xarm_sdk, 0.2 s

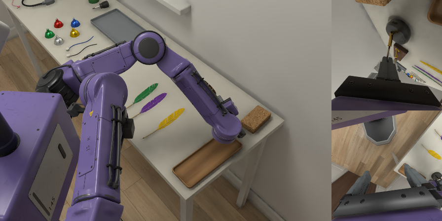R 288 56 303, 0 0 -100, 0 100 0, 94. L 550 431 99, -7 91 -40, -81 -28 -51, 3. Camera 474 -368 965, -10 65 -76, 99 10 -4
right.set_servo_cartesian([288.0, 56.2, 303.4, 180.0, 0.0, -180.0])
right.set_gripper_position(850)
left.set_servo_cartesian([550.3, 430.7, 99.4, -128.0, 49.7, -26.6])
left.set_gripper_position(31)

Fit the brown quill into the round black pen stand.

right.set_servo_cartesian([287.8, 56.1, 303.5, 180.0, 0.0, -180.0])
left.set_servo_cartesian([553.1, 431.3, 93.2, -128.1, 49.7, -26.7])
left.set_gripper_position(1)
